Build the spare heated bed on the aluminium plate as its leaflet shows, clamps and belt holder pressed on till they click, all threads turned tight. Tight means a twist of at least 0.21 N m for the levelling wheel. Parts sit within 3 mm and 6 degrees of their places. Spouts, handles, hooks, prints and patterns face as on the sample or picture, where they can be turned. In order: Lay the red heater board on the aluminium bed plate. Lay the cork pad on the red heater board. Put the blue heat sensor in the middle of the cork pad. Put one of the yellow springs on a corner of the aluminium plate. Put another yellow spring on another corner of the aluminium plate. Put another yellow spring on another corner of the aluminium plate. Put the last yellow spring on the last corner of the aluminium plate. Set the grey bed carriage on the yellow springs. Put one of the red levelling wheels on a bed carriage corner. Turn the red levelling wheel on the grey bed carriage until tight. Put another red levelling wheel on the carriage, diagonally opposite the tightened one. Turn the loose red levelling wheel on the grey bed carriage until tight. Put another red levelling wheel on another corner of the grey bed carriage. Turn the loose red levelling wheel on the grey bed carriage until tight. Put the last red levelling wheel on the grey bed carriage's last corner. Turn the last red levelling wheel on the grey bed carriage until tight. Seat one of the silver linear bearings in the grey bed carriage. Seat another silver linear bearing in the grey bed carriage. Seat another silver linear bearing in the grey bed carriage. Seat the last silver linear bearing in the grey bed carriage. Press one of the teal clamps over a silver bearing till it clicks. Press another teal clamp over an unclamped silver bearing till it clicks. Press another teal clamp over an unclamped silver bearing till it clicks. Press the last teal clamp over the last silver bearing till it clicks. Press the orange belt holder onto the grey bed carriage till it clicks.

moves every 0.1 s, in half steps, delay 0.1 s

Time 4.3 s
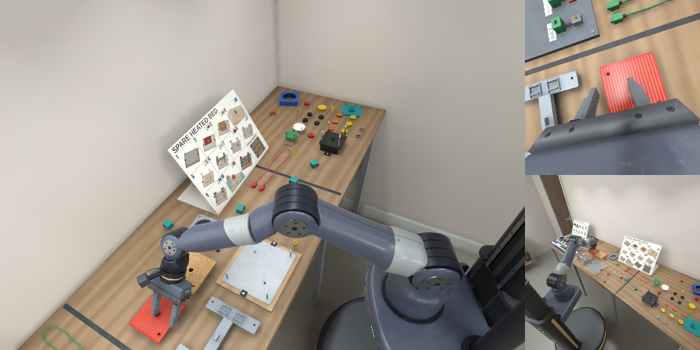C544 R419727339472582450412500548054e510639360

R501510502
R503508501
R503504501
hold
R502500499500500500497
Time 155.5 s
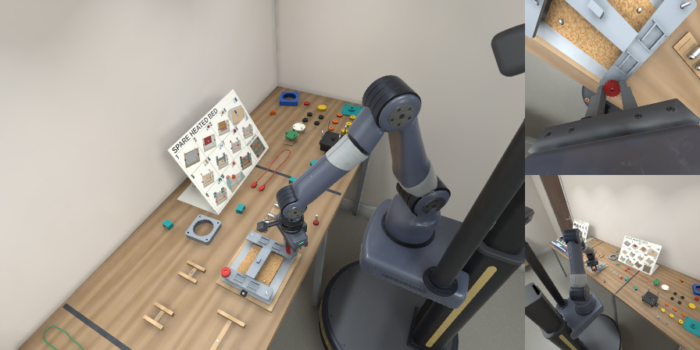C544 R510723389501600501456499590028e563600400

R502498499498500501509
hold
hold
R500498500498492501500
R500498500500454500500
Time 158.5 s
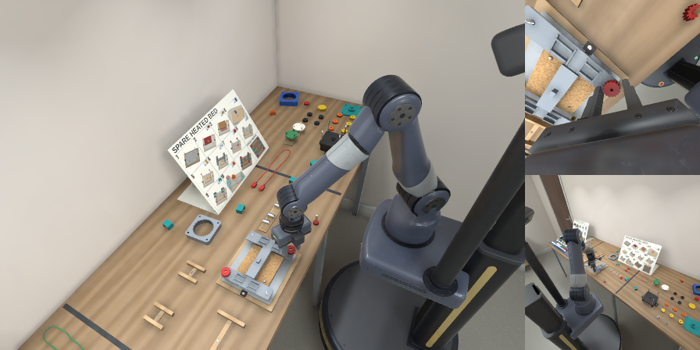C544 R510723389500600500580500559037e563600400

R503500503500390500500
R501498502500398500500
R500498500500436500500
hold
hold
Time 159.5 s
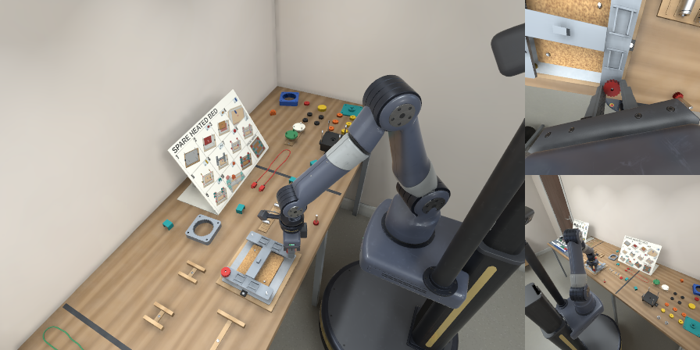C544 R510723389500600500503500600028e563600400

R500500500500546500500
R500500500498588501500
R501500502498606501500
R501500502498610501500
R503500501498612501500
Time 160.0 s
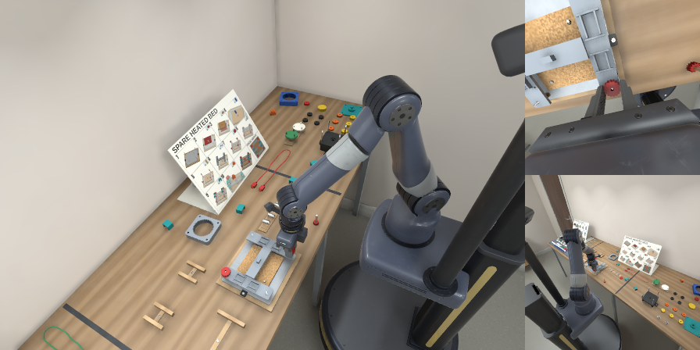C544 R510723389500600500553500585028e563600400

R503500501498610501500
R503500501498608501500
R503500503498610501500
R503500503498612501500
R503498503498610501500
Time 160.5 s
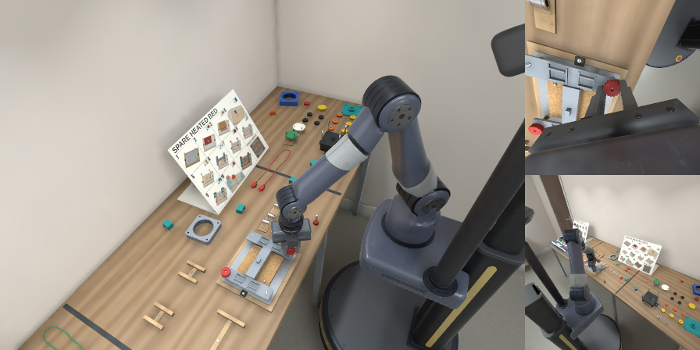C544 R509723389500600500600500496028e563600400

R505498502500610500500
R505498502500608500500
R505498502500608500500
R505498502500610500500
R507498502498610501500
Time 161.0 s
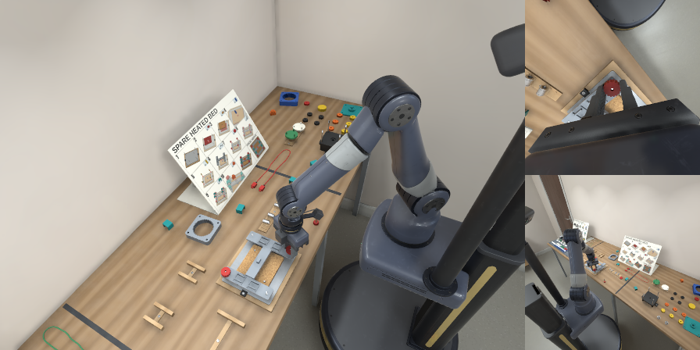C544 R509723389500600500548500412028e563600400

R507498502498610501500
R506498500497610499500
R506498500497612499500
R506498500497610499500
R506498498496610499500
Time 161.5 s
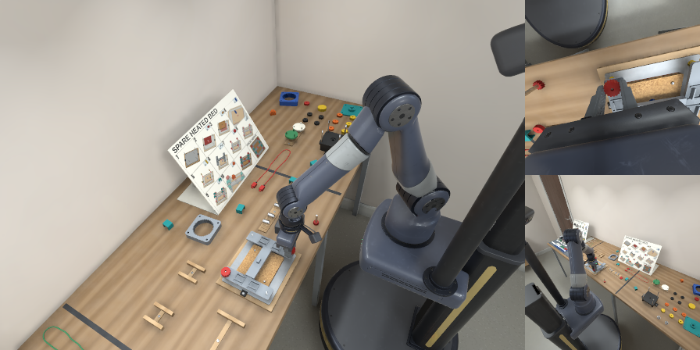C544 R509723389500600501449501414028e563600400

R506498498496610499500
R506498498496610501500
R506498498496610501500
R504498499498612501500
R504498499498610501500
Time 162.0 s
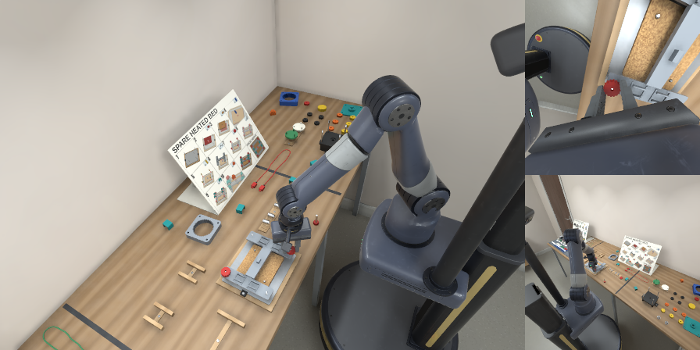C544 R509723389500600501400500500028e563600400

R503498497498608501500
R503498497498610501500
R501498497499602503500
R502498499499564503500
R502498499499524503500
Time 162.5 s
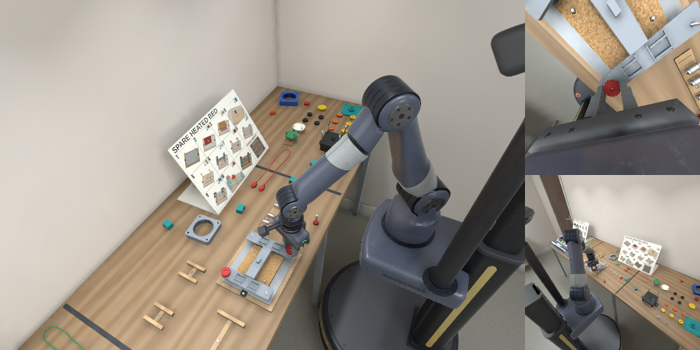C544 R510723389501600500447500585028e563600400

hold
hold
R502498499498498501510
R502498499500498500509
hold
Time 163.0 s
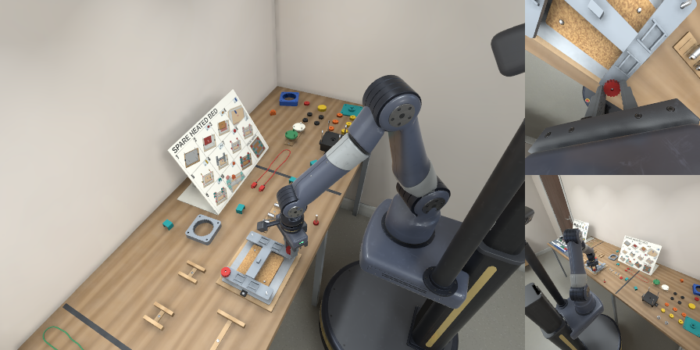C544 R510723389500600500456500590029e563600400

hold
R501498502498492501500
R501498502498454501500
R503500501500414500500
R503500501501394502500
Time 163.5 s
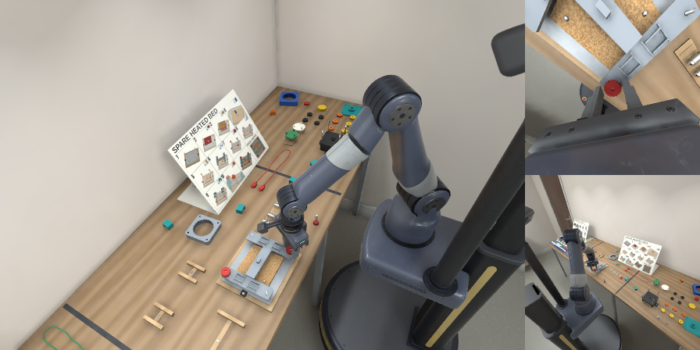C544 R510723389500600500443500582037e563600400

R502498499501390502500
R501498502500390500500
R501498502502390499500
R501500502502390499500
R502500499500390500500
